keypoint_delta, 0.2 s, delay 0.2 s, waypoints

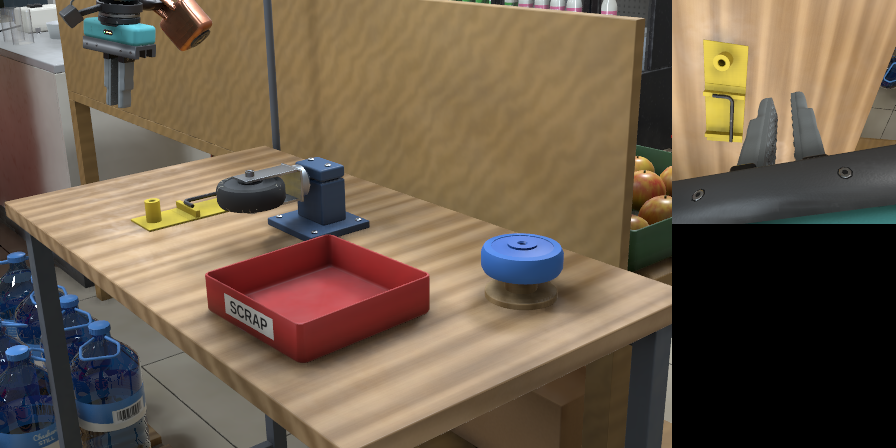R -358 291 1443, -13 99 0, -85 -11 52, 14. Camera 481, -1 34 94, 100 4 0

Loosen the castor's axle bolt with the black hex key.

R541543534480499501476489443
